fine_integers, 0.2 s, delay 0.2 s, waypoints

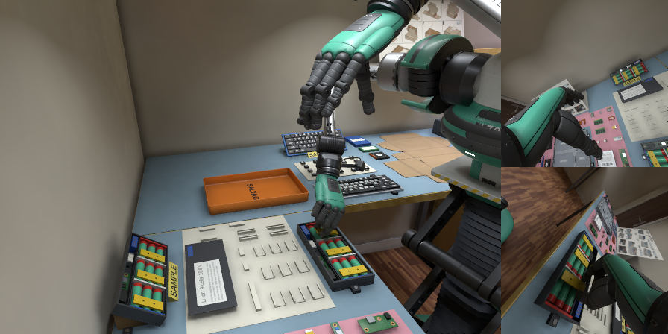R 382 -192 42, 36 -9 -93, 25 97 0, 7, tips 15 31 124, 16 62 125, 7 45 67, -10 41 59, -21 41 53. L 519 -9 408, 0 0 -100, -100 0 0, 96, tips 15 12 123, 21 -106 124, 4 -106 125, -13 -107 122, -28 -104 102. Base. Camera 833 347 531, -39 -82 -41, -90 44 -3
38212,-19226,4151,3554,27452,-662,745,1484,3077,12441,1563,6185,12482,688,4457,6652,-952,4100,5898,-2129,4082,5327,51894,-945,40839,-22209,22219,1,9600,1503,1198,12309,2111,-10566,12423,397,-10620,12530,-1255,-10689,12154,-2814,-10441,10220,0,0,0

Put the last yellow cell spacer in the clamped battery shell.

38186,-19189,3995,3600,27447,-718,0,1574,3695,12242,1633,5627,12334,686,4455,6638,-960,4060,5960,-2114,4046,5380,51972,-957,40912,-22222,22206,10,9600,1503,1197,12309,2111,-10564,12424,397,-10617,12530,-1255,-10692,12153,-2814,-10439,10221,2,-3,1
